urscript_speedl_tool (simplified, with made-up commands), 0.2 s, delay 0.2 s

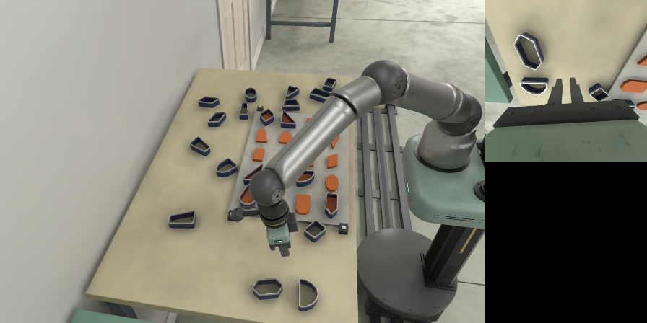R 64 839 558, 19 98 -3, 0 3 100, 15. Base. Camera 915, -3 69 72, 100 5 0

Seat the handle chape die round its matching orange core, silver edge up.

speedl(in_tool([0.081, -0.086, 0.026, -0.06, 0.28, -0.09]), a=5)
rq_move(221)
set_base([0.000, 0.000, 0.00])
